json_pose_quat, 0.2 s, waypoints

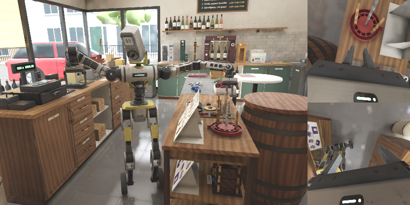R 303 -453 376, 0 0 -100, 0 -100 0, 110. L 312 669 236, 48 -19 -86, -38 -93 0, 27. Base. Camera 1791 -193 645, -94 17 -28, 18 98 -2
{"right": {"position": [0.303, -0.453, 0.376], "rotation": [0.000, -1.000, 0.000, 0.000], "gripper": 0.110}, "left": {"position": [0.312, 0.669, 0.236], "rotation": [0.049, 0.946, -0.185, 0.263], "gripper": 0.027}, "base": [0.000, 0.000, 0.000]}

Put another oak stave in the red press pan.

{"left": {"position": [0.248, 0.681, 0.237], "rotation": [0.053, 0.946, -0.184, 0.263], "gripper": 0.030}}
